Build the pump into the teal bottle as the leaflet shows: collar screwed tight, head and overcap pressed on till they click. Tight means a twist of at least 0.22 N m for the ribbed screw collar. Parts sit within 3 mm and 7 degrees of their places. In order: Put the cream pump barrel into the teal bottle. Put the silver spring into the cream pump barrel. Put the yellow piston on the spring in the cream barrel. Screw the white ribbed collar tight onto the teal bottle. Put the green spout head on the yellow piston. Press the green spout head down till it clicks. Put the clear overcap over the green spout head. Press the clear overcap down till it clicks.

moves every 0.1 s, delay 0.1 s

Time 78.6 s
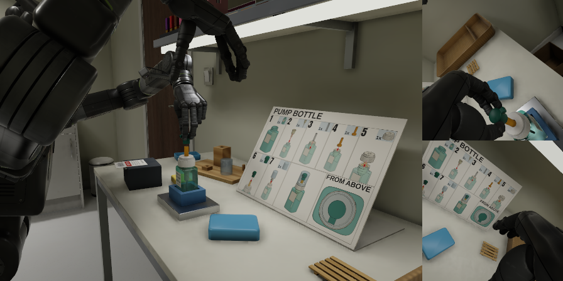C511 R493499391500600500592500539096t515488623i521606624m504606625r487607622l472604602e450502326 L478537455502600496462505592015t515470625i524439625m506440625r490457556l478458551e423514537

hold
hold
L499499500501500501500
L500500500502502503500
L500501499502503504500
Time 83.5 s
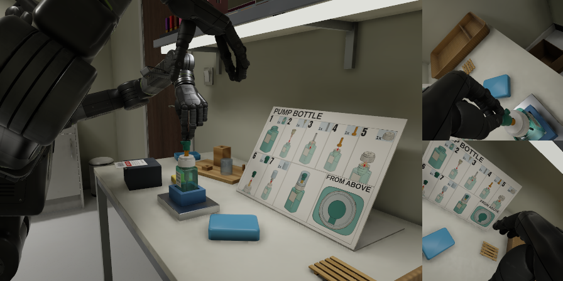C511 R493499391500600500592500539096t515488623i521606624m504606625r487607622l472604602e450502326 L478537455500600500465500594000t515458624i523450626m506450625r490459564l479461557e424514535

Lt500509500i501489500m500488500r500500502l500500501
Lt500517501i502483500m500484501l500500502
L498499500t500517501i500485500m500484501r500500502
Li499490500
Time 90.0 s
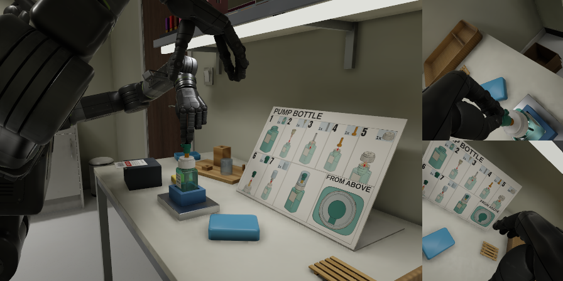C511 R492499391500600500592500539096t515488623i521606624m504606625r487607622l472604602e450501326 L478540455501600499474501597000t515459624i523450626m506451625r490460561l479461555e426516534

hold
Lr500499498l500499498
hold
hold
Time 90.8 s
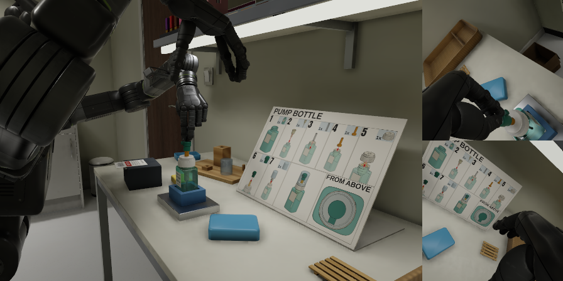C511 R493499391499600500592501539096t515488623i521606624m504606625r487607622l472604602e450502326 L479536457500600500474500596000t515458623i523449626m506450625r490459557l478459552e426515534

L498488543500494500500t500527501i501473500m501471501r500501505l501502506
L500500554500492500500t500526501i500477499m500479500e477503529
L508514558500490500500t500516500i499485499m499487499r500500502l500501504
L515523557501489500500r500500502l500500502
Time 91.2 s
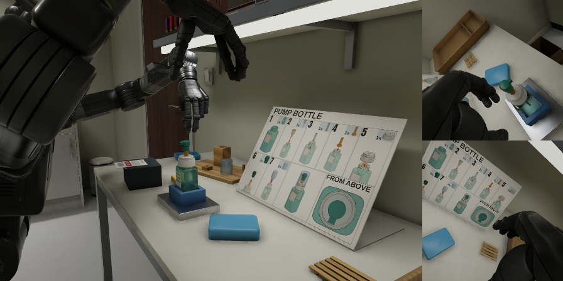C511 R492498391500600500592500539096t515488623i521606624m504606625r487607622l472604602e450501326 L480534474500600500465500594045t515484625i524423626m507423626r490460562l479461557e420515542

L522530554501488500500r500500502
L526530550501488500500r500500502l500500501
L530530549501488500500m500499500r500500502e498512504
L533529547501488500500e504510498
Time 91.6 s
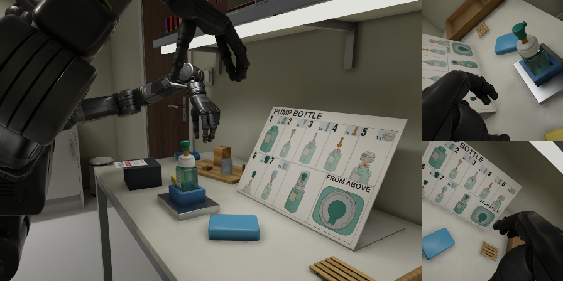C511 R493499391500600500592500539096t515488623i521606624m504606625r487607622l472604602e450502326 L490547497499600501449499586054t515488625i524419626m506419625r490460565l478461559e414522549

L536529546500488500500e509511493
L535528542500490500500e515510487
L531526537501492500500
L524521528501495499500
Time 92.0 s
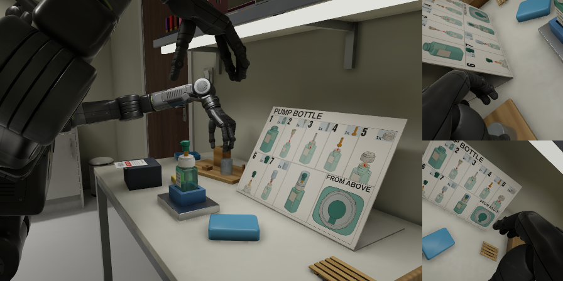C511 R493499391500600500592500539096t515488623i521606624m504606625r487607622l472604602e450502326 L506561517498600501435498576054t515488625i524419626m506419625r490460566l478461560e419527545

L513512515
L504503505500499499500
hold
hold
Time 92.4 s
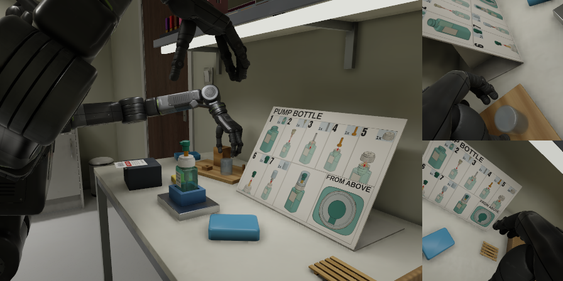C511 R493499391500600500592500539096t515488623i521606624m504606625r487607622l472604602e450502326 L510564521499600501433499575054t515488625i524419626m506419625r490460566l478461560e421528542

L498507500500500499500
L497516500
L497519500500500499500
L498514500t500497500i500503500m500503500
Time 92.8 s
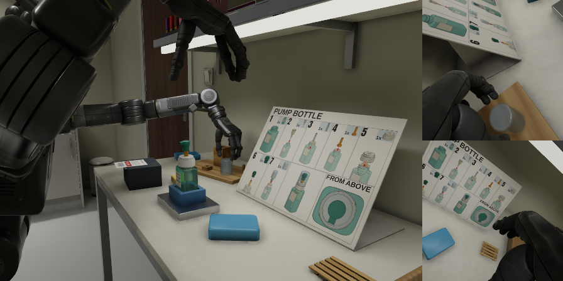C511 R493499391500600500592500539096t515488623i521606624m504606625r487607622l472604602e450502326 L510570521500600501433499574054t515488625i524419626m506419625r490460566l478461560e420532544

L498509500t500495500i500505500m500505500
L499504500m500505500
L499501500t500495500i500506500m500505500
Lt500496500i500507500m500505500
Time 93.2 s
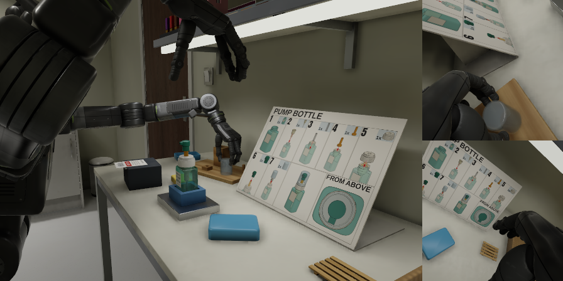C511 R493499391500600500592500539096t515488623i521606624m504606625r487607622l472604602e450502326 L510572521500600501433499574045t515484625i524423626m506424625r490460566l478461560e419533544

Lt500496500i500507500m500505500
Lt500501500i500501500m500505500
L498497500t500496499i500504499m500501499
L496487497t501489498i499506498m500502498r500500498l501499498
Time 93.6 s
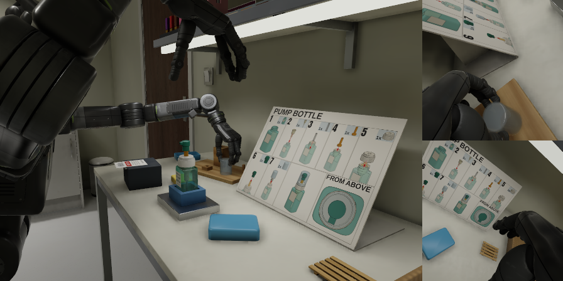C511 R493499391500600500592500539096t515488623i521606624m504606625r487607622l472604602e450502326 L510572521500600501433499574041t515484625i524427626m506428626r490460566l478461560e419533544

L492475491t501484497i499507498m500504498r500500497e496487505
L485464480500499500500l501500497e491482509
L478459470i499508499m500505499r500500497l500500497e488481510
L473459463499499500500m500506499r500500497e487481510
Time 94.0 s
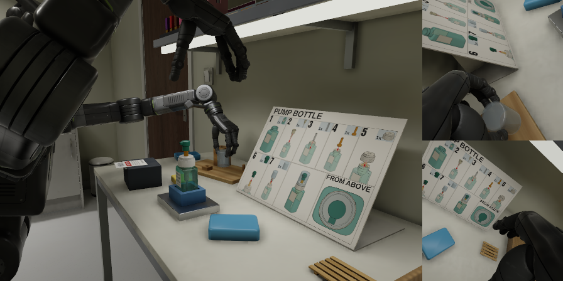C511 R493499391500600500592500539096t515488623i521606624m504606625r487607622l472604602e450502326 L504559513500600501433499574038t515481624i524428625m506428625r491460563l479461556e416527548

L470463459499499500500t501486498i499509499r500500497l500500498
L470466458i499509498r500500497l501499498
L471466457500499500500l501499498
L473465456499499500500r499499497l500499498
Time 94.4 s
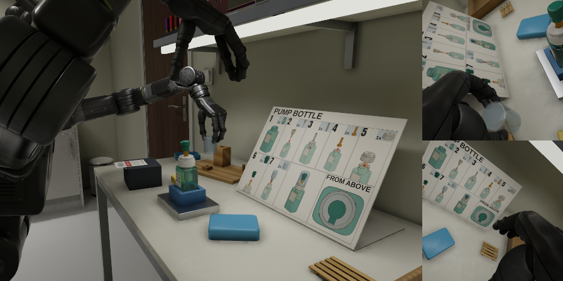C511 R493499391500600500592500539096t515488623i521606624m504606625r487607622l472604602e450502326 L494546498500600501432500573038t515481624i524429626m506428625r491460559l479460554e413521550

L475463455499499500500e502476492
L478462455e506471486
L481465455t502485497r500499499l500499499
L484471451499499501500
